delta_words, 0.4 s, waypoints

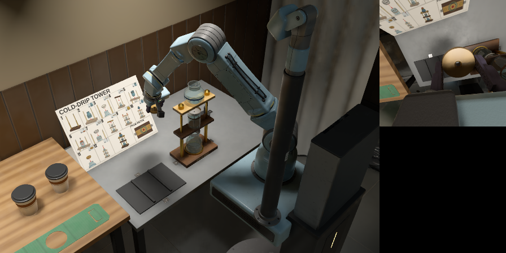R -168 997 1338, -21 94 26, 78 0 63, 54. Base. Camera 1285, 0 63 78, 100 0 0

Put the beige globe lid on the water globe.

R right 85 up 121 away 17 ccw 2 close 9 B500500500
